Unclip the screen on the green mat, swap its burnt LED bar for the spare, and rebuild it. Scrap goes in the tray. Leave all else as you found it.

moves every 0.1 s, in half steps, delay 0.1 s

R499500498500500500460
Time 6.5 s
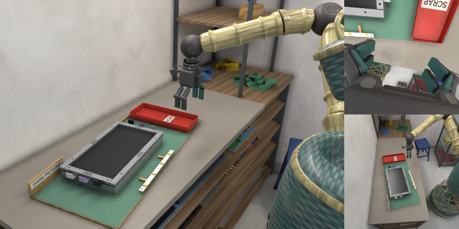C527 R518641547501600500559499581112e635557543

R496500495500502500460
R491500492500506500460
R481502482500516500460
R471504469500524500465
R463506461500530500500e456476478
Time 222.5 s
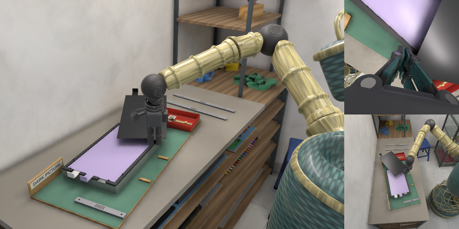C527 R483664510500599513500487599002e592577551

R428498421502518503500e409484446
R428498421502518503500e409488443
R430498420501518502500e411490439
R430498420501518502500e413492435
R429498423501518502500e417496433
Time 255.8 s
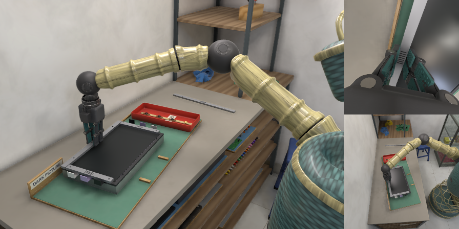C527 R426669521500600501592500460019e543586525

hold
hold
R500528500
R500520500
R500512500
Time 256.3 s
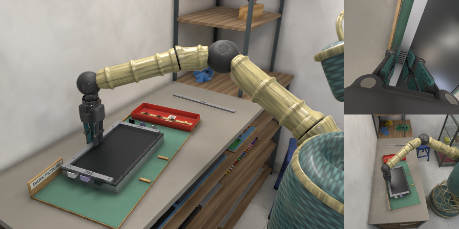C527 R426669521500600500592500460019e544586525

R499504498
R499502498
hold
hold
R501502502500502500515
hold
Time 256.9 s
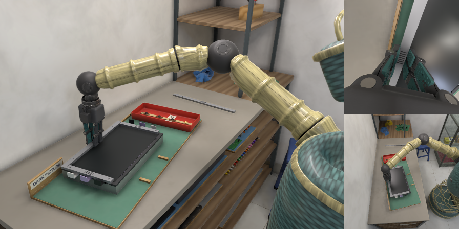C527 R426669521500600500592500461019e544586525

hold
hold
R500492500
R500482500
R503466500500498500500
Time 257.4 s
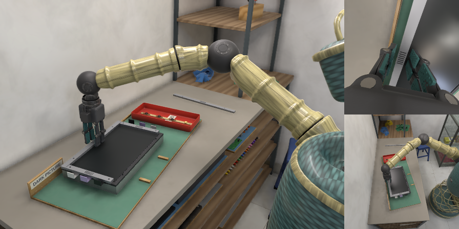C527 R426668521500600500592500460034e544586525

R505450504e510484500
R518452517500494500500e521484512
R535470536500488500500e538486527
R554488555500482500500e551490541
R566496568500478500500e564494552
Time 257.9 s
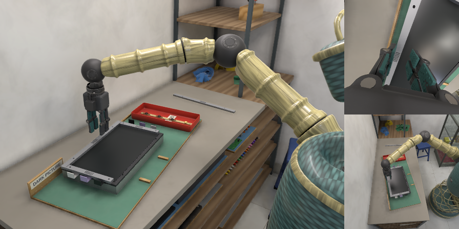C527 R432658527499600500594500467034e549581527

R572502576500476500500e569498555
R575502579502474499500e571502554
R576500578500474497500e571504551
R576500578499474498500e572506549
R576502578500474500500e572508546
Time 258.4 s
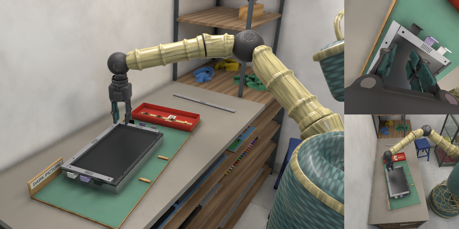C527 R452658548500600500599500490034e569581542

R575502579500474500500e573512543
R575502576500474500500e570512540
R575500576502474499500e569512535
R575500576502474499500e567516532
R573500577502474499500e567518529
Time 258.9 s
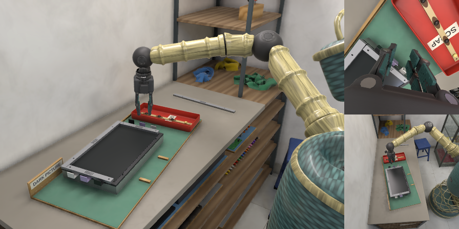C527 R473659569499600500599501515034e589584554

R573502577499476498500e565518526
R575500576499476498500e564518525
R575500576502474499500e562520523
R574500575502474499500e560520520
R573502577502474499500e558520517
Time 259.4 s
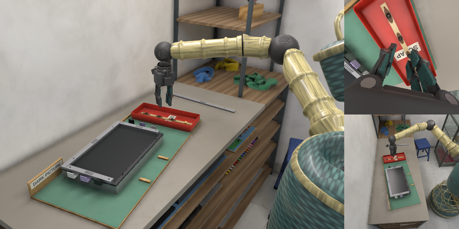C527 R493659591500600500592500539034e608589561

R573500577500474500500e556520515
R575500576500474500500e554522515
R575500576502474499500e551520511
R575500576502474499500e546520511
R573500577502476499500e543520507
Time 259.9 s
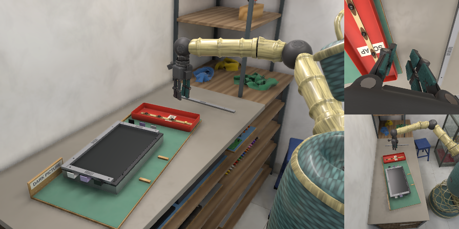C527 R514660613500600500579500561034e623595566

R574500575502476499500e540522507
R574500575500474500500
R571506574500474500500
R569514571502476499500
R556532558502482499500e520526507
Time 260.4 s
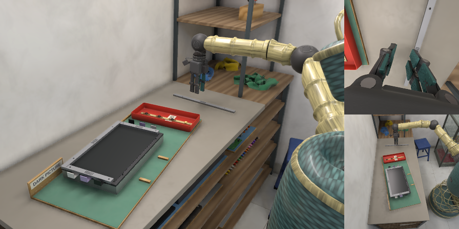C527 R534661634500600499562501578034e634601568

R539550538502488499500e516530508
R521554522502492499500e510528507
R509540508e508520504
R502522499e504510502
hold
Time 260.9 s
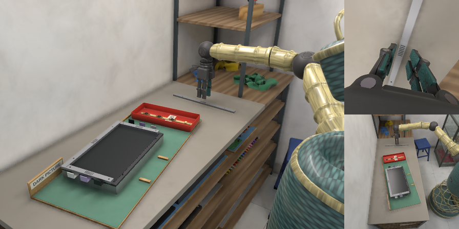C527 R542673642500600500555500583034e638608570

R498500497
hold
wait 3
R498496497
hold
hold
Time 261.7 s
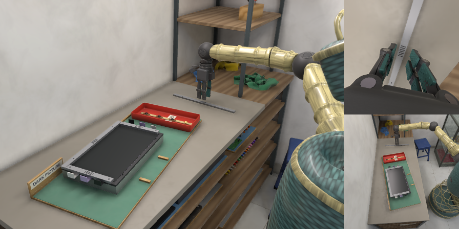C527 R542673642500600500555500583034e638608570

hold
R499510498
R497524500
R497532502
R498534501
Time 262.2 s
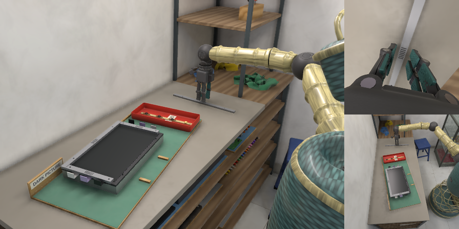C527 R541676642500600500555500583034e637609570

R499524498
R499510498
R499502498
hold
R500498497500500500466
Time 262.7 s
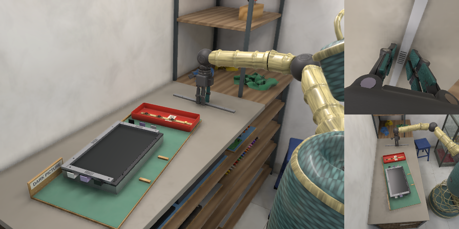C527 R541681642500600500555500583034e636610570

hold
hold
hold
hold
hold
R500486500
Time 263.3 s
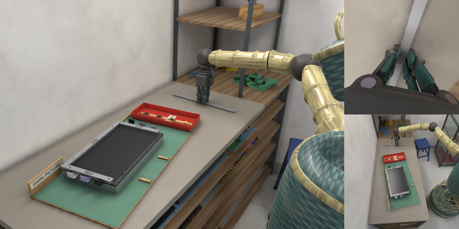C527 R541681642500600500555500583019e637610570

R499470498
R496446491500502500500
R491430482500506500500
R480430460500512500500e508476491
R470444440500516500500
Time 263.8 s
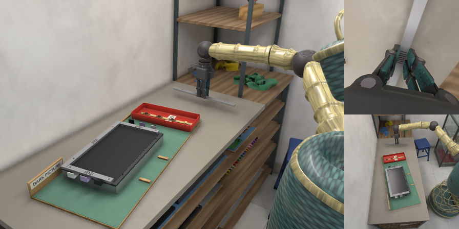C527 R540669640500600500558500581019e637606569

R463468421500522500500
R454484407500526500500
R452492401499526498500e498482494
R452496401497526500500e492486496
R452496403497528500500e489486496
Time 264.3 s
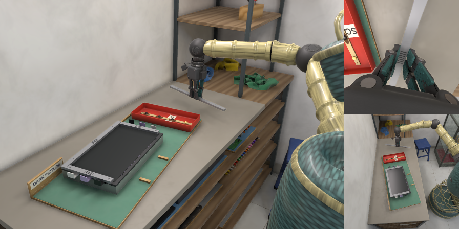C527 R528663616500600501575499566019e639599567

R451494402498528501500
R450496400498526501500
R451496399498526501500e474476492
R451494402497528500500e471478492
R452496403497528500500e467474490
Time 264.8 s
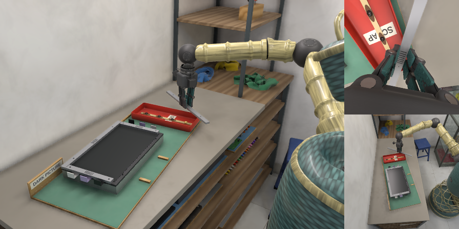C527 R516662589500600501589500545019e634593565

R451496402500528500500e462472489
R451494402500528500500e458470487
R451494402498526501500e455470484
R454496402498526501500e451470482
R452496403498528501500e450470480
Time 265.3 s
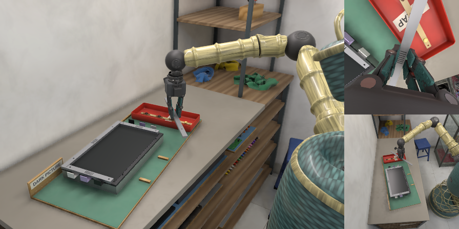C527 R503661563500600501598500520019e623585561

R451494402498528501500e445468477
R451496402499526498500e441468475
R452494403500526500500e438468471
R452496403498526501500e441468469
R454496402498526501500e438468464
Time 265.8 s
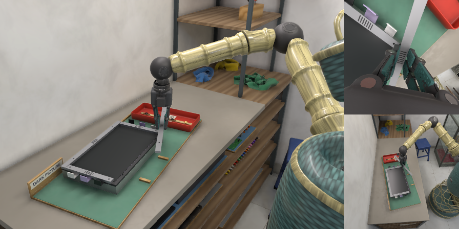C527 R490660536500600501600500494019e607576554

R452494401498528501500e435468461
R452494403500528500500e434470459
R453494405500526500500e435472457
R457498413498524501500e440476457
R467510433498518501500e452484466
